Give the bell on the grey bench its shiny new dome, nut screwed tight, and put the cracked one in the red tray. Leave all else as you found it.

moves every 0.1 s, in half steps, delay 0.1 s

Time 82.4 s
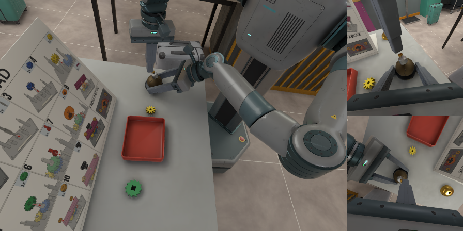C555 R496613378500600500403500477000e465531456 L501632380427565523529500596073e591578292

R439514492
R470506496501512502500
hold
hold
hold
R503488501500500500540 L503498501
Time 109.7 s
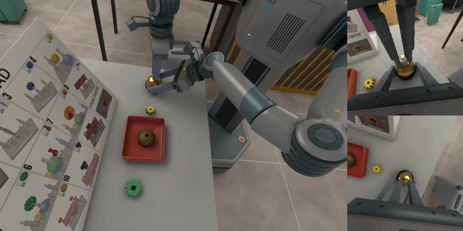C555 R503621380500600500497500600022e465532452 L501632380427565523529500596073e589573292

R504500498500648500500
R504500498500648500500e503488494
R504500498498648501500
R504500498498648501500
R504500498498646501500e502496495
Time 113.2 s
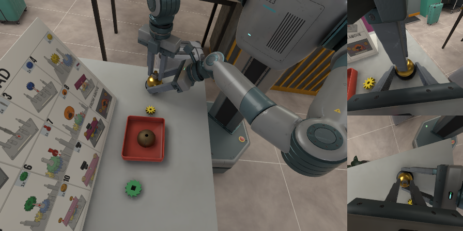C555 R503621380500600500594500466033e466528451 L501632380427565522529500596073e589573292

R503500501502352499500e497510499
R503498501500352500500
R503498501500354500500e499508498
R503498501500354500500
R503498501500354500500e500508496
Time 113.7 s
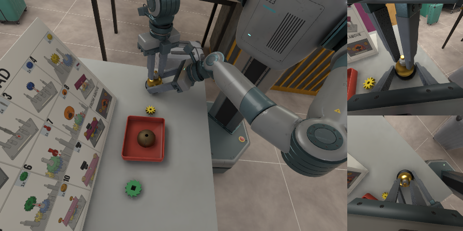C555 R503621380500600500576500565033e466531452 L501632380427565522529500596073e589573292

R503498501500354500500
R502498499500354500500
R502498499500354500500e500508496
R502498499500354500500
R503498501501354502500
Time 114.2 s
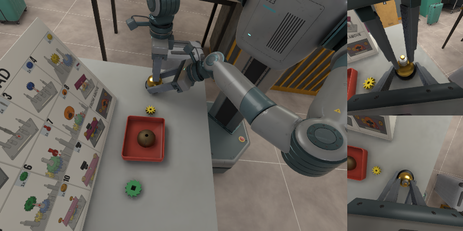C555 R503621380500600500482500598033e465533452 L501632380427565522529500596073e589573292

R503498501501354502500e498508496
R503498501501354502500
R504498500502352499500
R504498500502352499500e498508496
R503498501500360500500
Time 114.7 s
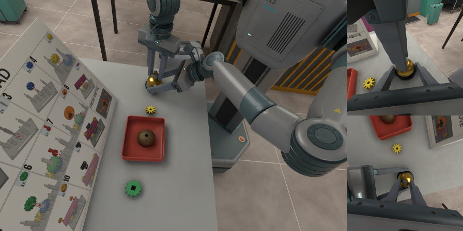C555 R503621380500600500403500524033e465535452 L501632380427565522529500596073e589573292

R502498499500400500500
hold
hold
R503498501500496500467
R503498501
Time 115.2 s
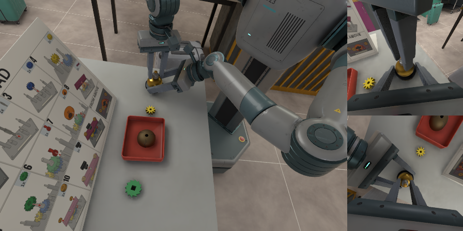C555 R503621379500600500405500470033e465535452 L501632380427565522529500596073e589573292

hold
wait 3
R503498501500508500500
R503498501500546500500e503492496
R503498501500590500500
R503498501501624502500
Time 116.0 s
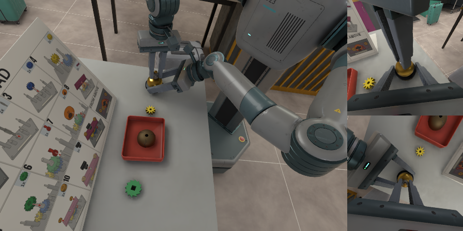C555 R503621379500600500403500476022e465535453 L501632380427565523529500596073e589573292

R503498501501636502500
R504498500501642502500e501494493
R504498500498642501500
R505498502498644501500e503490496
R504498500500642500500
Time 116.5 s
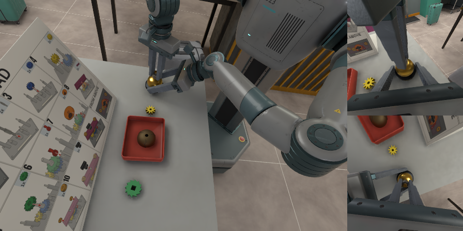C555 R503621379500600500423500564022e465533452 L501632380427565523529500596073e589573291

R504500500500644500500e502492495
R504500500500644500500
R504500500500644500500e501492497
R506500499498642501500
R506500499498642501500e501492497
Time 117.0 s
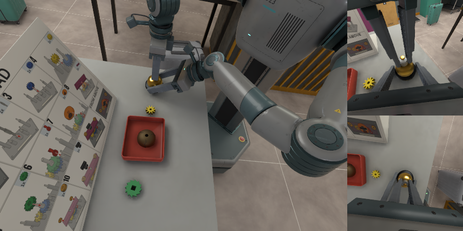C555 R503621380499600500515500599022e465532452 L501632380427565523529500596073e590573291

R506500499498642501500
R505500497499644498500e503490496
R505500497499644498500
R505500497497644499500
R505500497498644501500
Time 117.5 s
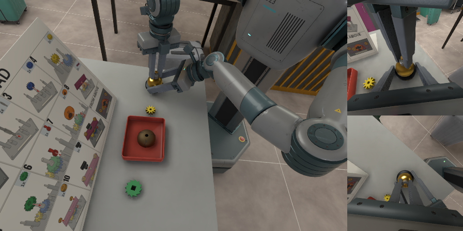C555 R503621380500600501592500539022e466530452 L501632380427565523529499596073e589573291

R504498498498644501500e503492494
R503498496498642501500
R503498496498642501500
R503498496498642501500e503490494
R503498496498644501500
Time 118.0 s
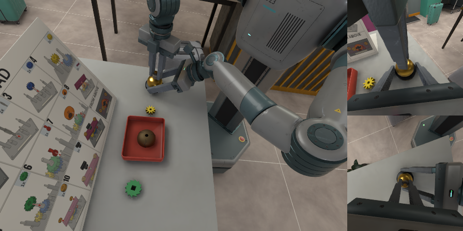C555 R503621380500600500581500442022e466528451 L501632380427565522529499596073e589573292

R503498496500644500500
R501498497500644500500e504490491
R502498499500644500500
R502498499501644502500
R502498499501636502500e504488491
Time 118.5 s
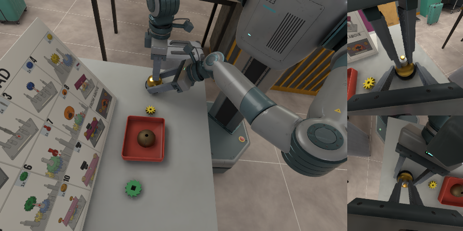C555 R503621380500600500482500402022e467526451 L501632380427565522529500596073e589573292

R502498499501598502500
hold
hold
hold
hold
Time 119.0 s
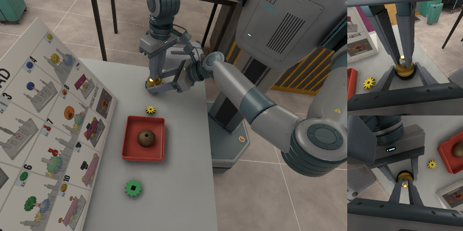C555 R503621379500600500435500424022e467524450 L501632380427565522529500596073e589573292

hold
R503498501500456500511
R503498501500410500500
R503498501500372500500e497510499
R503498501500358500500
